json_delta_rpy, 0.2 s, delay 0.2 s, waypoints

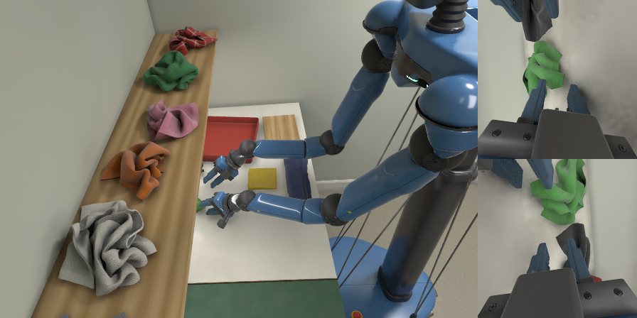R 684 -186 823, 76 14 -64, 64 0 77, 30. L 694 -77 792, 77 -35 -54, -49 22 -84, 36. Base. Camera 471 800 1855, 6 -73 -68, -100 -1 -8

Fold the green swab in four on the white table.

{"right": {"position": {"x": -0.8, "y": -0.6, "z": 0.1}, "rotation": {"roll": 0.2, "pitch": 0.4, "yaw": -0.2}}, "left": {"position": {"x": 17.5, "y": -8.2, "z": 0.3}, "rotation": {"roll": -0.2, "pitch": 0.3, "yaw": 0.2}}, "base": {"forward": 0.2, "left": -0.1, "turn_left": 0.0}}
